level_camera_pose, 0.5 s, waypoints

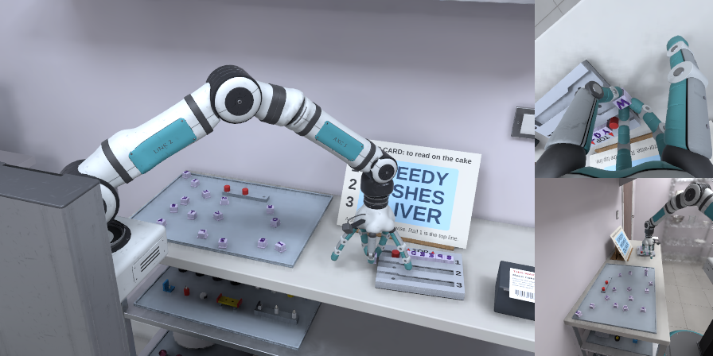R 252 817 1182, 0 100 0, 25 0 97, 18, tips 0 -17 146, 91 -29 145, 9 14 146, -10 14 146, -91 -29 144. Base. Camera 860, -1 45 89, 100 2 0
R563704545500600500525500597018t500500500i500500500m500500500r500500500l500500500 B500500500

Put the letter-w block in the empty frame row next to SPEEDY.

R568706545500600500526500596003t500506497m498495497r503495497
